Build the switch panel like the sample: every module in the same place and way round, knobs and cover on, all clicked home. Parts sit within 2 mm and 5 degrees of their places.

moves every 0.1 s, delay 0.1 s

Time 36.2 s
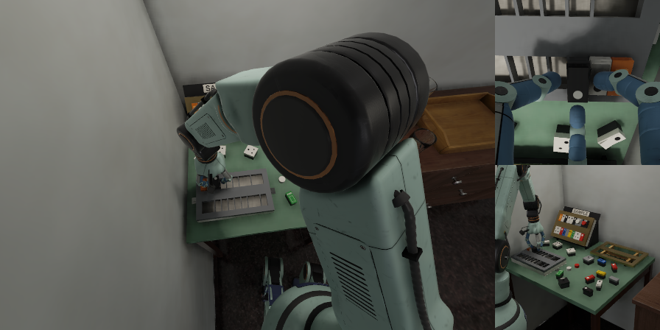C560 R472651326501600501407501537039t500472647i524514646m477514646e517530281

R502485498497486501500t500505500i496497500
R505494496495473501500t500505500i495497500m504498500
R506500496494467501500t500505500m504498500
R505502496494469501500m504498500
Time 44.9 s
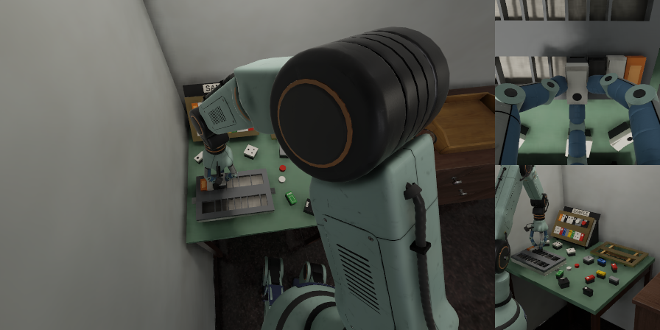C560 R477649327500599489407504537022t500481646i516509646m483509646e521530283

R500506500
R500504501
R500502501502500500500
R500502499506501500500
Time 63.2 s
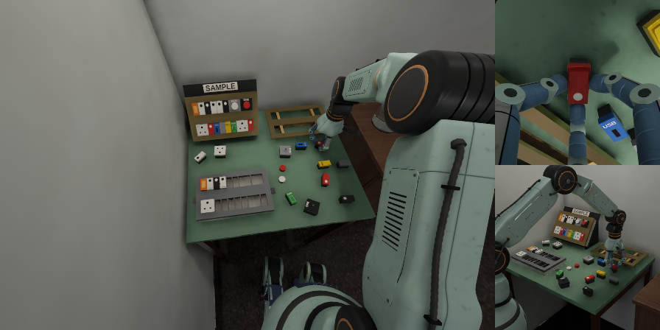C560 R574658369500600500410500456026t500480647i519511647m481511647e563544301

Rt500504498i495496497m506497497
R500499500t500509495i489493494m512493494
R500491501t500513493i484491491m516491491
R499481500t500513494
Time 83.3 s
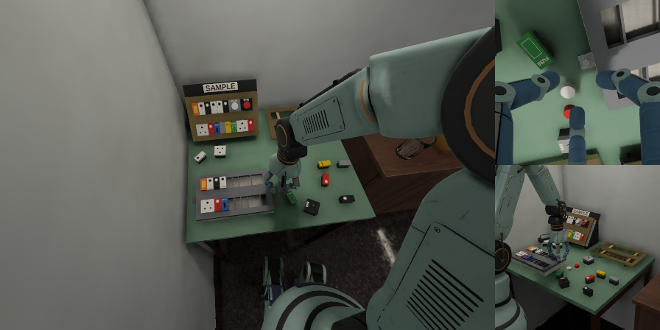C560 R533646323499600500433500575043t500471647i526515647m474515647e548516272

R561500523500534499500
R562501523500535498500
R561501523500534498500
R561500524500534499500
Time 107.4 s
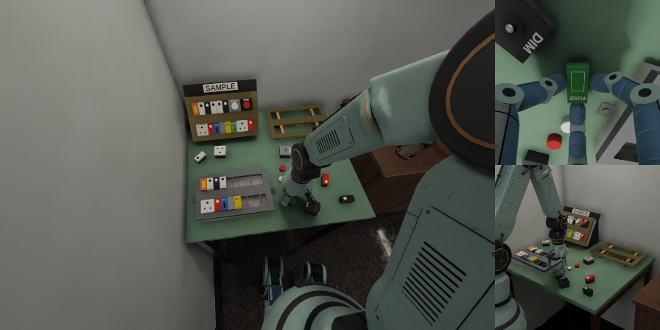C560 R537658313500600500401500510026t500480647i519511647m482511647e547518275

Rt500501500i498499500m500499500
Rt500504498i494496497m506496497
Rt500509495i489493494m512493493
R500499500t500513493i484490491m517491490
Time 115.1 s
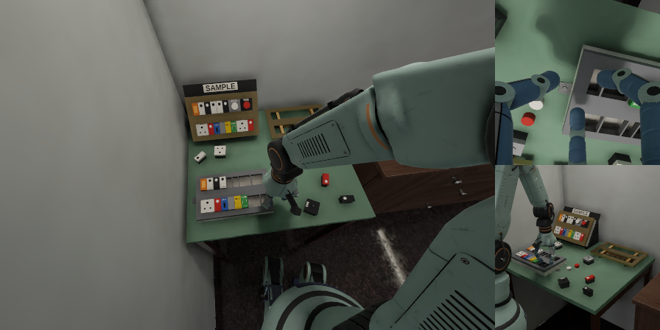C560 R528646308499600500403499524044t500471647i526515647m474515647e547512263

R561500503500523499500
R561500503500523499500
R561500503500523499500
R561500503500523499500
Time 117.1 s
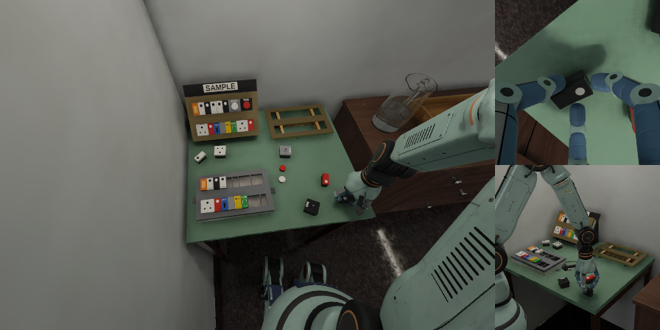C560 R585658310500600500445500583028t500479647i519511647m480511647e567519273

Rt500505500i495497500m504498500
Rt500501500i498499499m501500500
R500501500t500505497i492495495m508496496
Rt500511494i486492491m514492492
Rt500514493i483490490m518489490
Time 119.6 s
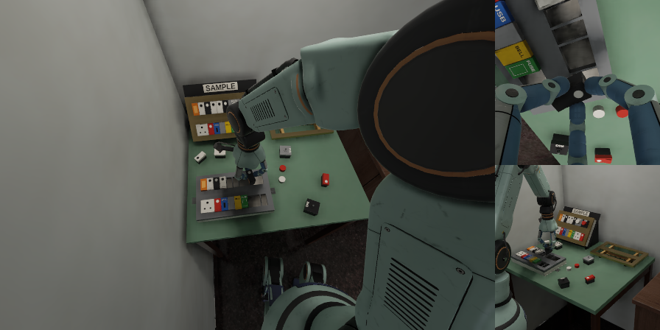C560 R498641326502600497569501572020t500482646i514508645m483510646e533520275

R483511503500508501500
R494508501
R498504500500501500500
hold
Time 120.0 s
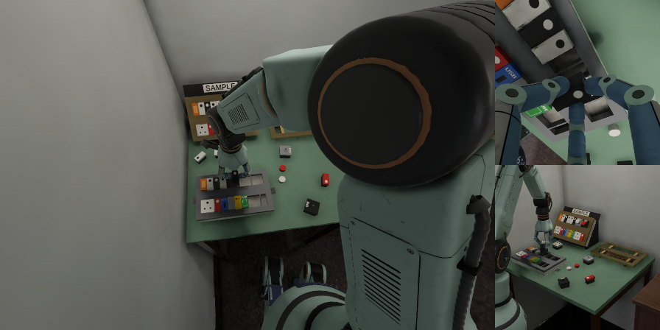C560 R489646328500600496579502561020t500482646i514508645m483509646e527525279

hold
hold
R501501501499500501500
R500503502498499501500
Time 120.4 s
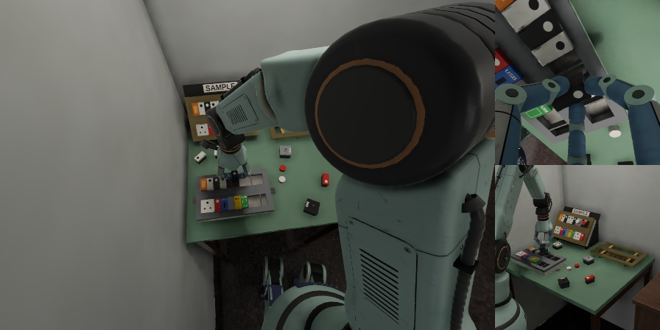C560 R489646328501600496579502561020t500482646i514508645m483509646e527525279

R500505502497498501500
R499506502496499501500
R500506502496499501500
R500505502497499500500
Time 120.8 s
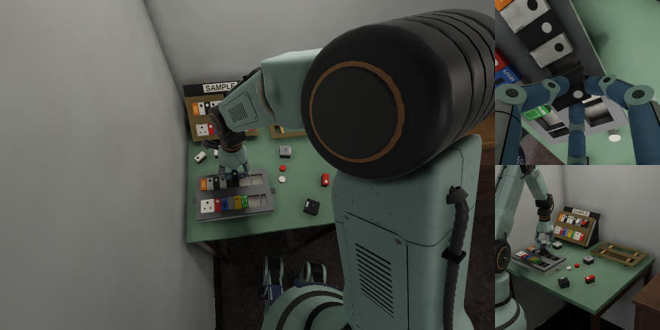C560 R488648329499600491578506562020t500482646i514508645m483509646e526528282

R500505501
R500505500i488492493
R500504501
R500503501503500501500
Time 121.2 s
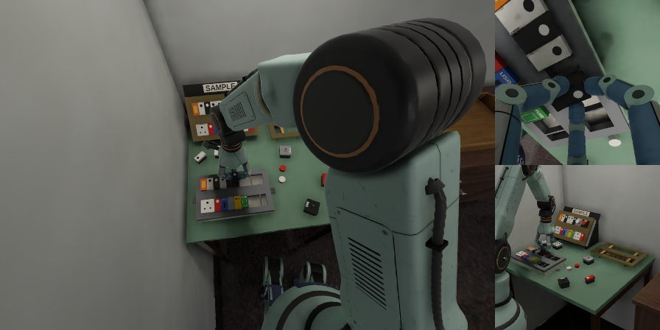C560 R488650329499599489578507562020t500482646i514508645m483509646e526529284

R501503498507500501500
R501503496511500501500
R500502497508500501500
R500501499503500501500
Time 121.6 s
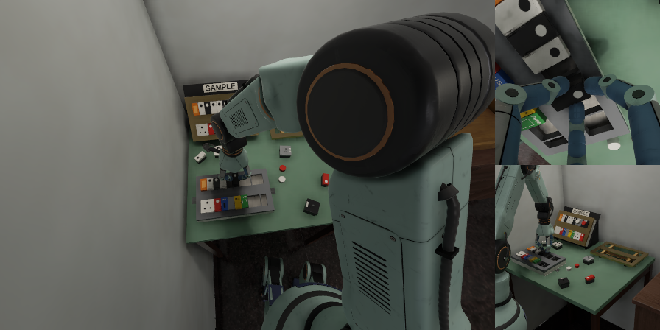C560 R489651329498600500578501563020t500482646i514508645m483509646e527526281

R500501500
hold
Rt499512494i490494495m514490492
Rt500505498i496497498m506495497
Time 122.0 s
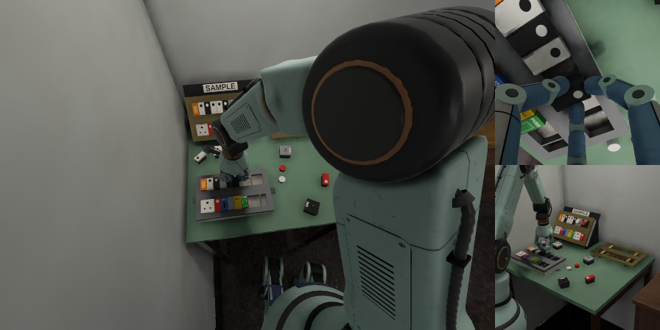C560 R489651328497600501578501563020t500482646i514508645m483509646e527526280

Rt500499500i501500500m499500500
Rt500497500i502501500m498501500
Rt500496500i504502500m496502500
Rt500493500i508504500m494504500
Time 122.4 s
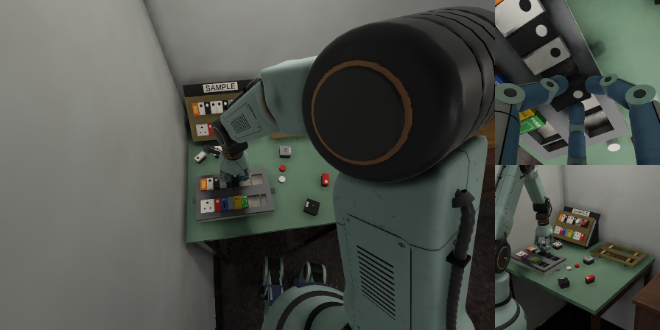C560 R489651328497600501578501563024t500480646i516509646m481510646e527526280

hold
Ri505503501m498502501
hold
hold
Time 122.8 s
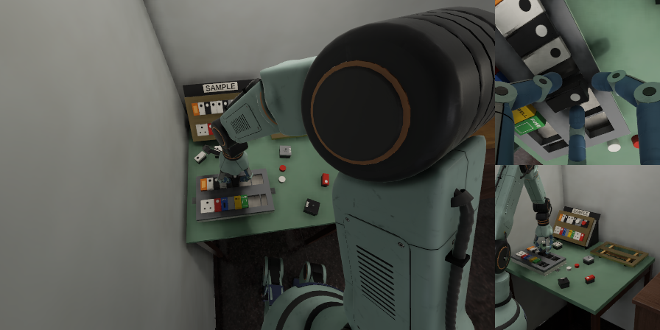C560 R489652328497600501578501563038t500473646i523513646m476514647e527526281

R499490500t500509500i496498500m505498500
R499482499500502500500m505497500
R498484497498515498500t500504501i495498500m505497500
R496493496495529497500t500503500i496498500m505497500
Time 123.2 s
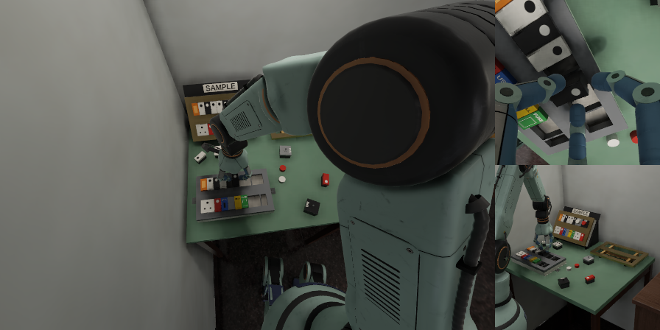C560 R488647328498600501580501560028t500480646i520512646m480512647e528524278

R495500496493535497500i496498500
R495503495494534497500t500504499i496498499m505497498
R498505496496521498500t500501500i498499500m501499500
R499507498
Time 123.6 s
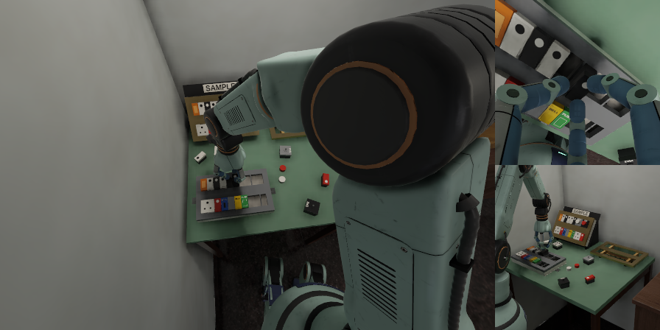C560 R487646326501600494598501520021t500482646i517510646m484509647e526526280

R500509500
R500510501t500499500
R500512500m500501500
R500513500
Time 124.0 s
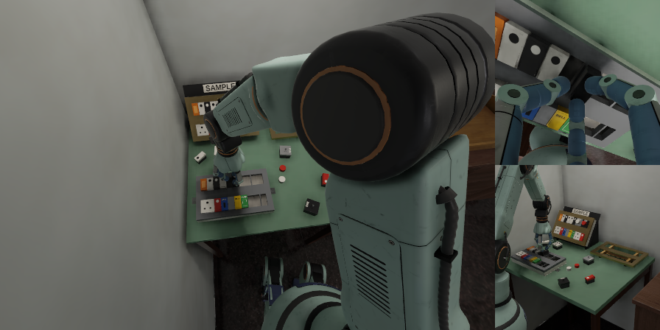C560 R486650326501600492599500513019t500482646i515509646m484508647e525527282

R501514500500500500500
R500516500i502501502m502502500
R500512500i503501502
Ri504502503m500502502
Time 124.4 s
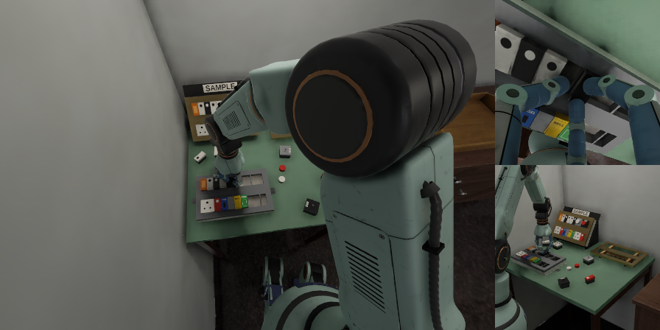C560 R486652326501600492599500513017t500482646i513508644m486508644e524529283

R500511498i505502504m499503503
Ri506502505m498503504
R500510498t500493500i514507505m490508504
R500503498t500481500i527515504m476515504
R500495499t500477500i536520502m467520502
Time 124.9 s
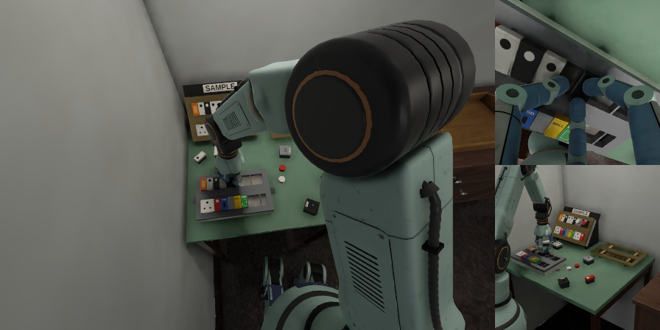C560 R486652326501600493599500513020t500478646i513508644m487509644e524529283

R503490501500501500500t500479501i537520501m466520501
R508487505501503500500t500490500i517509498m485508499
R517489512501506500500t500498500i497498499m501498499
R527492518501510500500i489494500m508494500
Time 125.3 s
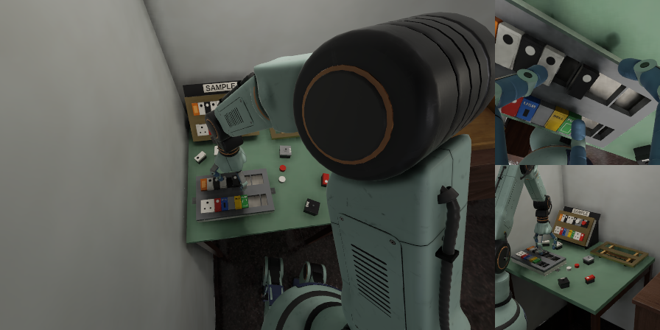C560 R488648327501600493599500511085t500457647i549527647m454528647e526527281

R535496524501514500500i490495500m508495500
R540498527502516500500
R543500529502517500500
R543500529502516499500
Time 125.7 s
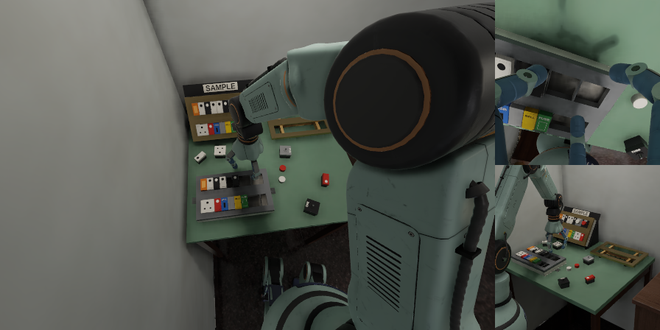C560 R502646336499600495600500491071t500457647i538522646m462522647e533526283

R543500529502516499500
R542501528502517499500
R542501528502517499500
R541502528502516499500
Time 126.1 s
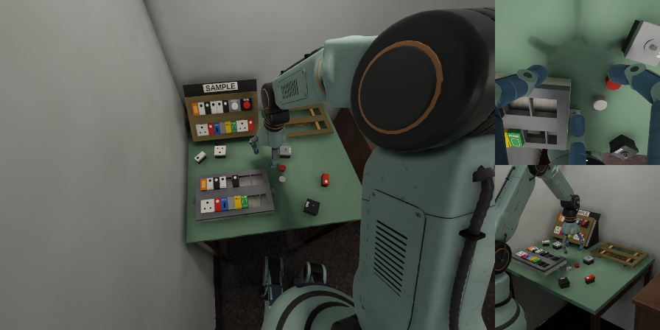C560 R521646349498600497594500467069t500458647i537521646m463522647e541528287

R535507524502514499500
R526513518501510498500
R515515510501506499500
R506513504
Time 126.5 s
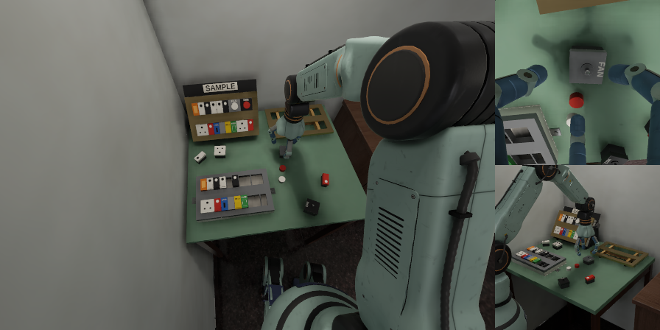C560 R536649359499600499585500448069t500458647i537521646m463522647e546533293

R501507501
R500502500
hold
hold
R500506501500501499500t500505500i496498500m504497500
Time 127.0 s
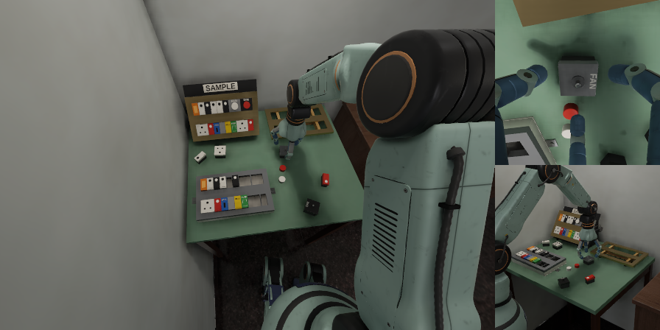C560 R538653360499600500584500446069t500458647i537521646m463522647e547535294

R500511502
R500513501t500505500i496498500m504497500
R500513500t500505500i496498500m505498500
R500508500t500505500i496498500m505498500
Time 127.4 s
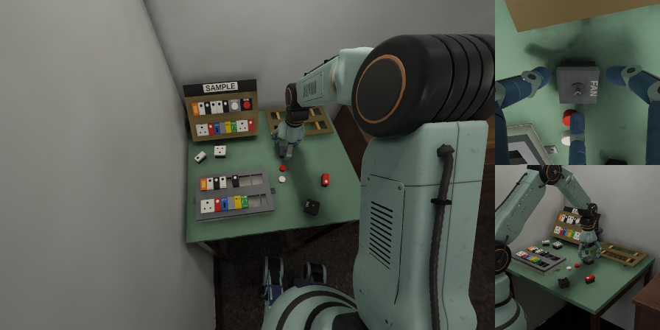C560 R538657361500600500584500446060t500463647i534519646m467519647e546537297

Rt500505500i496498500m505498500
Rt500505500i496498500m504497500
Rt500505500i496498500m504497500
Rt500499500i501500500m504497500
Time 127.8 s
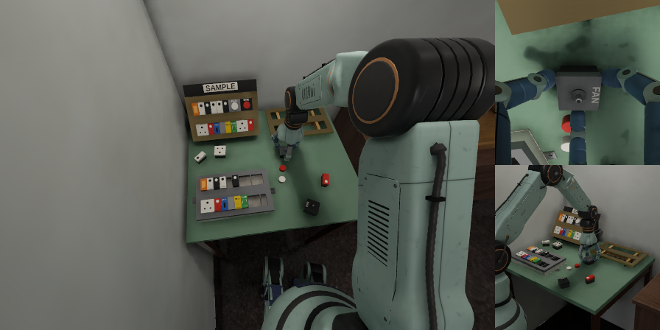C560 R538658361500600500584500446050t500468647i530518647m473516647e546538297

Rt500499500m502499500
Rt500507498i493494498m507496498
Rt500514496i484490495m514492494
Rt500518494i479488492m519489491
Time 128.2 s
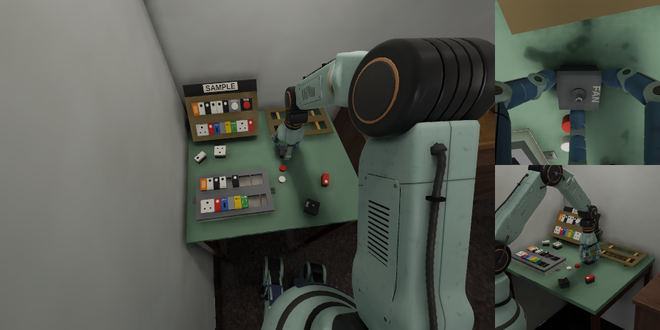C560 R538658361500600500584500446046t500469647i530517647m475514647e546538297

hold
R500498500m517490492
R500491500t500515494i481487492
R500481499500499500500
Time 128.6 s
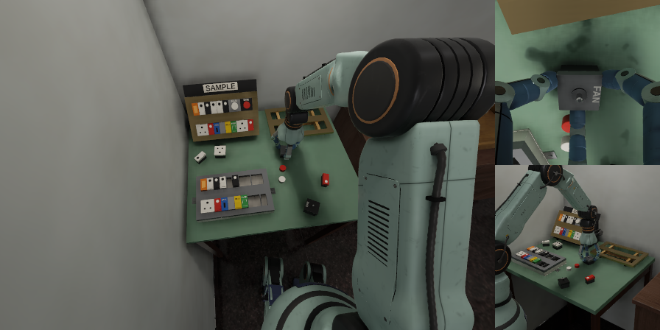C560 R538658361500600500584500446044t500471646i528518646m476514646e546538297

R496470496500495500500
R491464492500489500500
R482470485500477501500
R473479478501465501500
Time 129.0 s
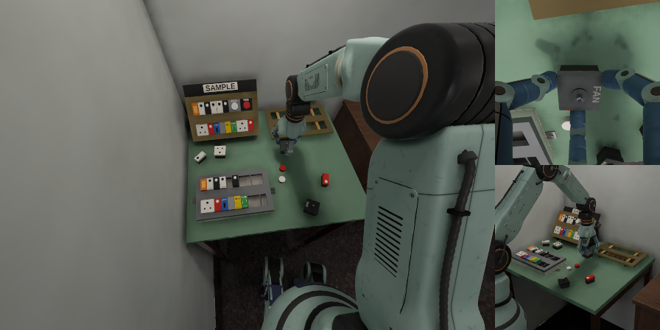C560 R536647359500600500588500453044t500471646i528518646m477514646e546531291

R466490471501457500500
R462496468500452500500
R460500466500450501500
R461500467500450502500
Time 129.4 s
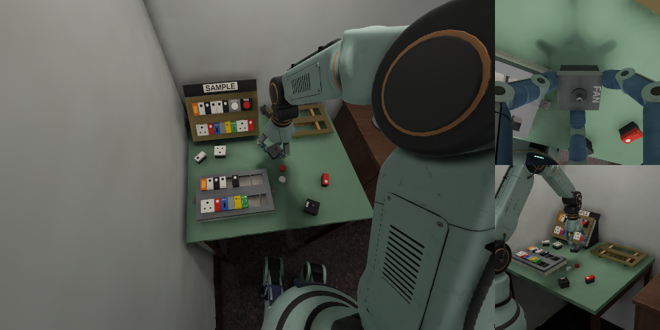C560 R520641346500600501598500521044t500471646i528518646m477514646e540523280

R462500467500451501500
R463501469500452501500
R468506473499459501500
R476510480499470501500
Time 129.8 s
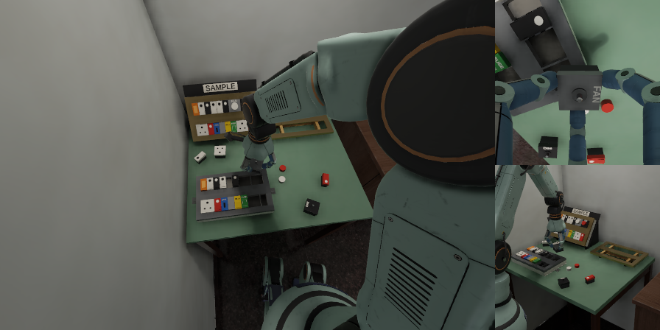C560 R505641333498600501565500576044t500471646i528518646m477514646e537520276

R486511488499482501500
R494510494499492501500
R498506499500497501500i481486492m517491493
hold
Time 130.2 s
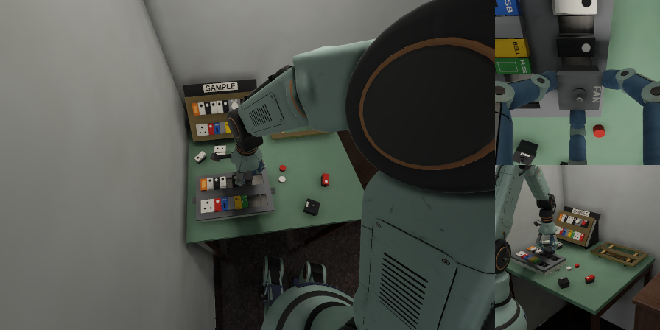C560 R498646327497600499539502592044t500471646i528518646m477514646e533521277

hold
hold
R500501499
R499502497500501500500
R498503497
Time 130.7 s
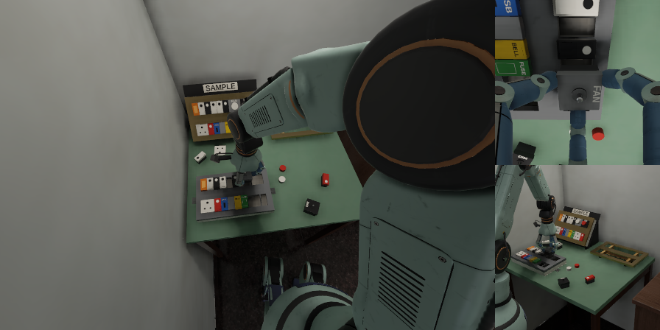C560 R498647327497600500538502592044t500471646i529517646m477514646e533521277

R499505498501500500500
R500506499
R500505499
R500505500
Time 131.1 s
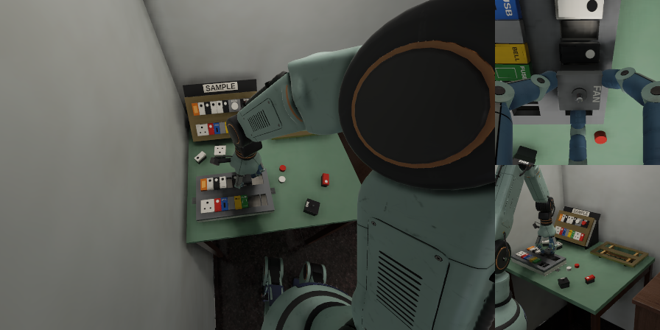C560 R498648326497600501538501592044t500471646i529517646m477514646e532522277

R500506500
R500506500
R500506500
R500506500
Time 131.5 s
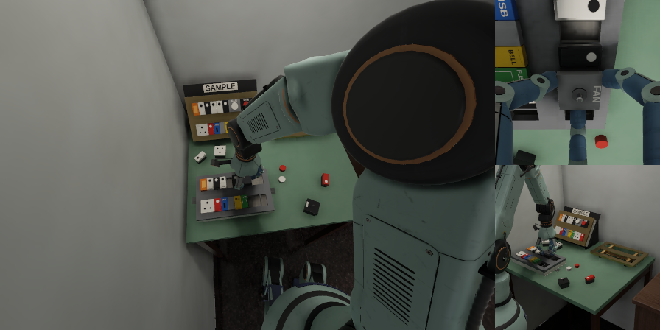C560 R497651326497600501538501592044t500471646i529517646m477514646e532523279

R500507500
R500505500
R500503500
hold
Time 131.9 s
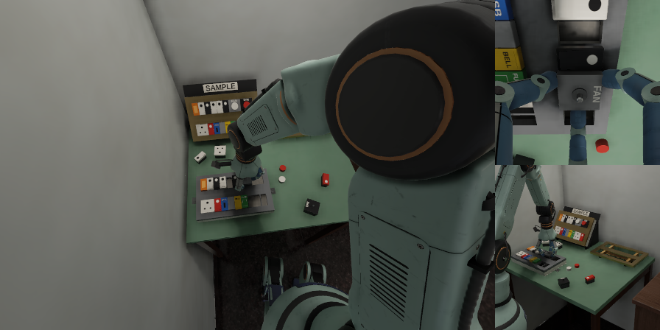C560 R498653326497600501538501592044t500471646i529517646m477514646e531524280

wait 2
Rt500508497i489492496m509495497
Rt500501500i499499500m501499500
Rt500498500i502501500m498501500
Rt500496500i503502500m497502500
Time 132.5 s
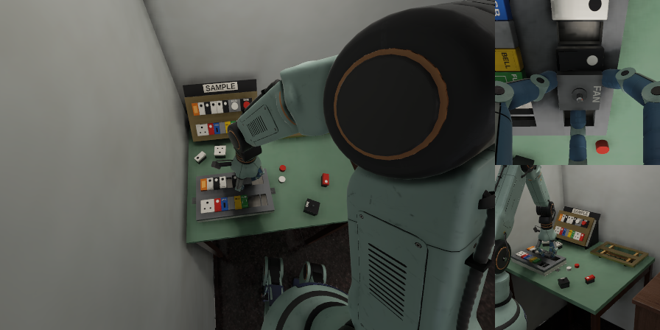C560 R498654326497600501538501592045t500470646i529518647m476514646e531524280

Rt500491500i507504500m490506500
Rt500491500i507504500m490505500
Rt500494500i503501500
Ri500499500
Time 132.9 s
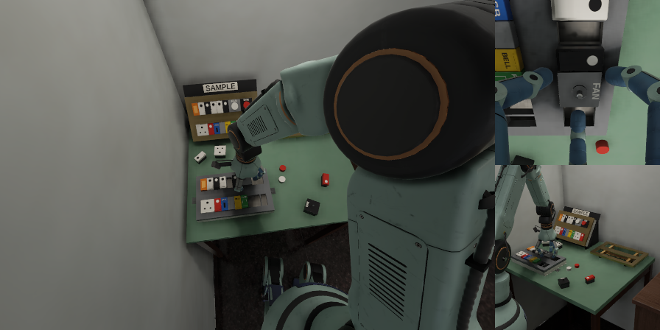C560 R498653326497600501538501592062t500462647i535521647m468519647e531524280

hold
hold
R499493500t500511500i491495500m509495500
R499486500t500512500i489494500m510494500
